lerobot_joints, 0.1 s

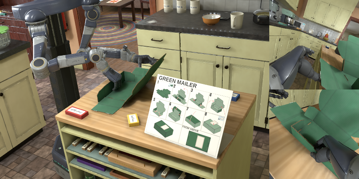R joints 32 63 -87 87 62 -64 29, 489 -30 21, -28 8 -96, 84 49 -21, 0, tips 16 41 123, 21 54 124, 3 52 124, -12 47 120, -27 53 109. L joints 48 -17 -17 99 83 -30 -30, 494 266 32, 77 -50 -39, -62 -72 -31, 93, tips 14 7 124, 21 -101 126, 4 -101 126, -13 -102 121, -27 -98 106. Torso joints 601. Base. Camera 1815 -1149 885, -64 62 -46, 73 68 -9
{"right_j1.pos": 31.9, "right_j2.pos": 63.5, "right_j3.pos": -87.4, "right_j4.pos": 86.9, "right_j5.pos": 62.2, "right_j6.pos": -63.9, "right_j7.pos": 29.4, "right_grip.pos": 0, "right_thumb_x.pos": 15.6, "right_thumb_y.pos": 41.2, "right_thumb_z.pos": 123.3, "right_index_x.pos": 21.3, "right_index_y.pos": 54.5, "right_index_z.pos": 124.3, "right_middle_x.pos": 3.2, "right_middle_y.pos": 51.5, "right_middle_z.pos": 123.6, "right_ring_x.pos": -11.6, "right_ring_y.pos": 47.4, "right_ring_z.pos": 120.4, "right_little_x.pos": -27.4, "right_little_y.pos": 52.5, "right_little_z.pos": 109.3, "left_j1.pos": 48.1, "left_j2.pos": -16.7, "left_j3.pos": -16.6, "left_j4.pos": 99.5, "left_j5.pos": 82.8, "left_j6.pos": -29.6, "left_j7.pos": -30.0, "left_grip.pos": 97, "left_thumb_x.pos": 14.4, "left_thumb_y.pos": 7.4, "left_thumb_z.pos": 124.4, "left_index_x.pos": 20.7, "left_index_y.pos": -100.7, "left_index_z.pos": 125.9, "left_middle_x.pos": 3.9, "left_middle_y.pos": -101.5, "left_middle_z.pos": 125.5, "left_ring_x.pos": -12.6, "left_ring_y.pos": -101.9, "left_ring_z.pos": 121.4, "left_little_x.pos": -27.3, "left_little_y.pos": -97.5, "left_little_z.pos": 105.8, "t1.pos": 600.7, "forward.pos": 0.0, "left.pos": 0.0, "turn_left.pos": 0.0}

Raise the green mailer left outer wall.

{"right_j1.pos": 31.6, "right_j2.pos": 63.1, "right_j3.pos": -87.8, "right_j4.pos": 86.3, "right_j5.pos": 62.4, "right_j6.pos": -63.7, "right_j7.pos": 28.8, "right_grip.pos": 0, "right_thumb_x.pos": 13.6, "right_thumb_y.pos": 79.3, "right_thumb_z.pos": 100.2, "right_index_x.pos": 18.6, "right_index_y.pos": 28.8, "right_index_z.pos": 109.6, "right_middle_x.pos": 4.6, "right_middle_y.pos": 42.6, "right_middle_z.pos": 118.7, "right_ring_x.pos": -11.2, "right_ring_y.pos": 44.9, "right_ring_z.pos": 119.2, "right_little_x.pos": -27.3, "right_little_y.pos": 52.6, "right_little_z.pos": 109.3, "left_j1.pos": 46.6, "left_j2.pos": -16.6, "left_j3.pos": -19.2, "left_j4.pos": 104.7, "left_j5.pos": 69.2, "left_j6.pos": -27.6, "left_j7.pos": -15.1, "left_grip.pos": 98, "left_thumb_x.pos": 16.4, "left_thumb_y.pos": 8.4, "left_thumb_z.pos": 124.4, "left_index_x.pos": 20.7, "left_index_y.pos": -100.7, "left_index_z.pos": 126.0, "left_middle_x.pos": 4.0, "left_middle_y.pos": -101.6, "left_middle_z.pos": 125.5, "left_ring_x.pos": -12.6, "left_ring_y.pos": -101.5, "left_ring_z.pos": 121.7, "left_little_x.pos": -27.8, "left_little_y.pos": -100.2, "left_little_z.pos": 104.3, "t1.pos": 600.3, "forward.pos": 0.0, "left.pos": 0.0, "turn_left.pos": 0.0}
